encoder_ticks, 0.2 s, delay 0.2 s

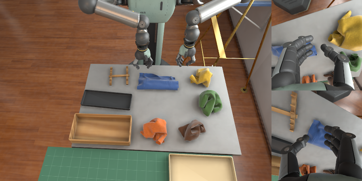R joints 118 19 -109 113 -71 21 66, 452 -49 892, 0 0 -100, -45 89 0, 41, tips 0 -30 145, 23 28 147, 0 28 147, -23 28 147. L joints 128 44 -120 126 -73 20 58, 436 213 904, 1 0 -100, 34 94 1, 21, tips 0 20 145, 23 -18 147, 0 -18 146, -23 -18 147. Torso joints 609. Base. Camera 1269 -16 1870, -54 -6 -84, -5 100 -4
3391,2259,808,3330,1240,2283,2801,41,0,-30,145,23,28,147,0,28,147,-23,28,147,3507,2545,686,3482,1220,2273,2711,21,0,20,145,23,-18,147,0,-18,146,-23,-18,147,609,0,0,2048

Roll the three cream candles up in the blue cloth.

3386,2204,788,3266,1259,2294,2654,49,0,-34,145,23,32,147,0,32,147,-23,32,147,3516,2556,683,3481,1214,2280,2671,21,0,20,145,23,-18,147,0,-19,146,-23,-18,147,608,0,0,2048
